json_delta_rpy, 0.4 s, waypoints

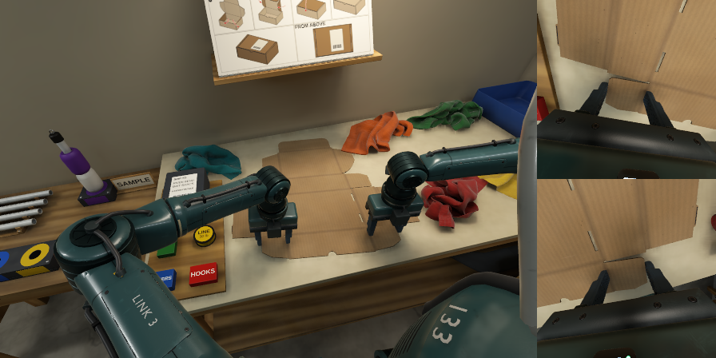R 400 -123 25, -1 -4 -100, -13 -99 4, 63. L 440 166 25, 2 3 -100, -13 -99 -3, 63. Base. Camera 83 212 600, 71 -9 -70, -20 -98 -7

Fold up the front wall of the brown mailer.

{"right": {"position": {"x": 17.0, "y": -20.1, "z": 1.0}, "rotation": {"roll": 1.2, "pitch": 0.0, "yaw": 8.0}, "grip": 0.56}, "left": {"position": {"x": -23.8, "y": -25.4, "z": -0.4}, "rotation": {"roll": -0.8, "pitch": 0.6, "yaw": 8.0}, "grip": 0.56}, "base": {"forward": 0.3, "left": -0.6, "turn_left": 0.0}}
